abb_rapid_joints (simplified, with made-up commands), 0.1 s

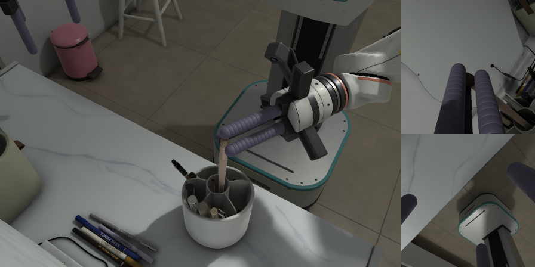R joints 154 14 -6 90 10 -75 15, 619 -380 229, 0 0 -100, 0 -100 0, 116. L joints 136 37 29 125 -44 57 101, 691 80 257, 86 -50 -1, -43 -72 -54, 15. Torso joints 614. Camera 952 207 642, -51 -34 -79, -53 85 -1
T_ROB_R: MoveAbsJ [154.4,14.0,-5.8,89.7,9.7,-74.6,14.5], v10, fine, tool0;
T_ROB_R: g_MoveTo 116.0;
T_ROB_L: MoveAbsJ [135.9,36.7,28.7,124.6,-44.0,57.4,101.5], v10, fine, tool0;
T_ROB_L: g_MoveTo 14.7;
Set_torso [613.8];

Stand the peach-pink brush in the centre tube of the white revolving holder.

T_ROB_R: MoveAbsJ [154.4,14.0,-5.8,89.6,9.8,-74.8,14.6], v10, fine, tool0;
T_ROB_L: MoveAbsJ [131.2,35.7,28.2,123.5,-48.3,61.6,100.8], v300, fine, tool0;
T_ROB_L: g_MoveTo 7.6;
Set_torso [612.9];
